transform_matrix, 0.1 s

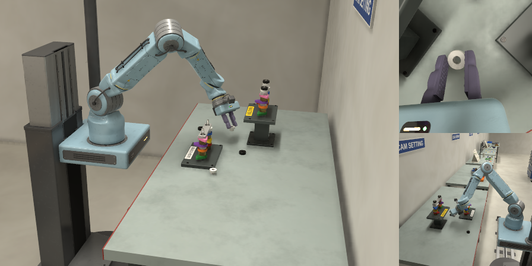R 561 71 81, 46 -35 -82, -61 -79 0, 24. Base. Camera 790 -1773 783, -17 91 -37, 98 20 2
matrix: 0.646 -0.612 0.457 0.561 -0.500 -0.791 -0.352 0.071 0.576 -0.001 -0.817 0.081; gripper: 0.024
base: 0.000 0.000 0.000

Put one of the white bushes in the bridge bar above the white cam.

matrix: 0.632 -0.639 0.439 0.534 -0.526 -0.769 -0.362 0.051 0.569 -0.002 -0.822 0.124; gripper: 0.015
